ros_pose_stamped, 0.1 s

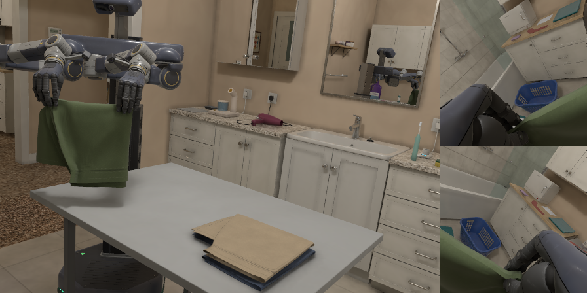R 563 -108 1125, 25 12 -96, 97 0 25, 2, tips 14 35 123, 22 52 126, 4 53 125, -13 47 122, -28 49 109. L 564 102 1123, 25 -13 -96, -97 0 -25, 3, tips 19 -33 125, 21 -52 126, 3 -49 125, -12 -44 120, -28 -49 109. Base. Camera 1876 342 1326, -97 7 -22, 5 99 9
right_pose: {position: {x: 0.5630, y: -0.1082, z: 1.1250}, orientation: {x: 0.695, y: 0.706, z: 0.132, w: 0.046}}
right_gripper: {position: 0.0022}
right_thumb: {thumb_x: 0.0136, thumb_y: 0.0353, thumb_z: 0.1232}
right_index: {index_x: 0.0219, index_y: 0.0516, index_z: 0.1261}
right_middle: {middle_x: 0.0043, middle_y: 0.0534, middle_z: 0.1253}
right_ring: {ring_x: -0.0130, ring_y: 0.0470, ring_z: 0.1221}
right_little: {little_x: -0.0280, little_y: 0.0488, little_z: 0.1092}
left_pose: {position: {x: 0.5644, y: 0.1025, z: 1.1232}, orientation: {x: -0.695, y: 0.705, z: -0.134, w: 0.044}}
left_gripper: {position: 0.0029}
left_thumb: {thumb_x: 0.0194, thumb_y: -0.0326, thumb_z: 0.1249}
left_index: {index_x: 0.0213, index_y: -0.0517, index_z: 0.1261}
left_middle: {middle_x: 0.0029, middle_y: -0.0494, middle_z: 0.1246}
left_ring: {ring_x: -0.0117, ring_y: -0.0437, ring_z: 0.1204}
left_little: {little_x: -0.0279, little_y: -0.0487, little_z: 0.1093}
base: {forward: 0.0000, left: 0.0000, turn_left: 0.000}

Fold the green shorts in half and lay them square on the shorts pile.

right_pose: {position: {x: 0.5603, y: -0.1058, z: 1.1275}, orientation: {x: 0.694, y: 0.706, z: 0.132, w: 0.048}}
right_gripper: {position: 0.0002}
right_thumb: {thumb_x: 0.0205, thumb_y: 0.0735, thumb_z: 0.1029}
right_index: {index_x: 0.0179, index_y: 0.0247, index_z: 0.1125}
right_middle: {middle_x: 0.0044, middle_y: 0.0424, middle_z: 0.1194}
right_ring: {ring_x: -0.0129, ring_y: 0.0468, ring_z: 0.1220}
left_pose: {position: {x: 0.5614, y: 0.1053, z: 1.1252}, orientation: {x: -0.695, y: 0.705, z: -0.135, w: 0.045}}
left_gripper: {position: 0.0000}
left_thumb: {thumb_x: 0.0213, thumb_y: -0.0759, thumb_z: 0.1019}
left_index: {index_x: 0.0181, index_y: -0.0253, index_z: 0.1129}
left_middle: {middle_x: 0.0048, middle_y: -0.0392, middle_z: 0.1188}
left_ring: {ring_x: -0.0112, ring_y: -0.0415, ring_z: 0.1192}
left_little: {little_x: -0.0278, little_y: -0.0494, little_z: 0.1093}
base: {forward: -0.0298, left: 0.0205, turn_left: -0.036}
